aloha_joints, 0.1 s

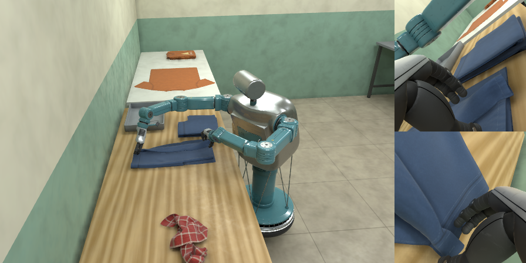R joints 110 43 -84 56 89 -62 -47, 748 -373 33, 19 -36 -91, 63 76 -17, 47, tips 15 16 124, 21 78 125, 4 78 125. L joints 109 22 -90 109 116 -33 -27, 417 -117 65, -12 -38 -91, 17 90 -40, 42, tips 15 -18 125, 21 -75 125, 4 -75 125. Torso joints 109. Base. Camera 1515 1158 1018, -55 -69 -46, -77 63 -2
[1.906, 0.378, -1.570, 1.897, 2.024, -0.578, -0.479, 0.44, 0.015, -0.018, 0.125, 0.021, -0.075, 0.125, 0.004, -0.075, 0.125, 1.924, 0.745, -1.468, 0.975, 1.562, -1.079, -0.818, 0.49, 0.015, 0.016, 0.124, 0.021, 0.078, 0.125, 0.004, 0.078, 0.125, 0.109, 0.000, 0.000, 0.000]

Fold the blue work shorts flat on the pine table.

[1.789, 0.359, -1.495, 1.856, 2.118, -0.663, -0.706, 0.44, 0.015, -0.018, 0.125, 0.021, -0.075, 0.125, 0.004, -0.075, 0.125, 1.920, 0.743, -1.468, 0.972, 1.562, -1.076, -0.820, 0.49, 0.015, 0.015, 0.124, 0.021, 0.078, 0.125, 0.004, 0.078, 0.125, 0.110, 0.000, 0.000, 0.000]
